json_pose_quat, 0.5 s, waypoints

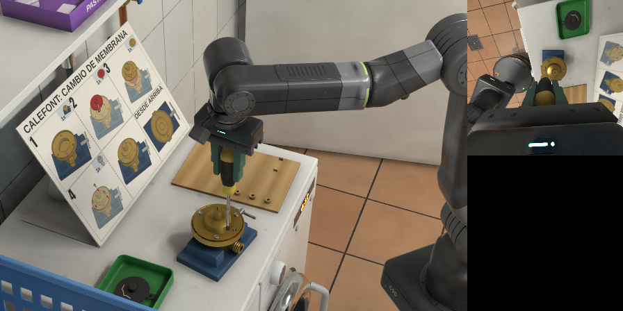R 520 -179 249, 0 0 -100, 63 -78 0, 29. Camera 923 725 1152, -31 -68 -66, -91 40 1
{"arm": {"position": [0.520, -0.179, 0.249], "rotation": [0.000, -0.943, -0.332, 0.002], "gripper": 0.029}}

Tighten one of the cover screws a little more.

{"arm": {"position": [0.483, -0.214, 0.250], "rotation": [0.003, -0.678, -0.735, 0.001], "gripper": 0.019}}
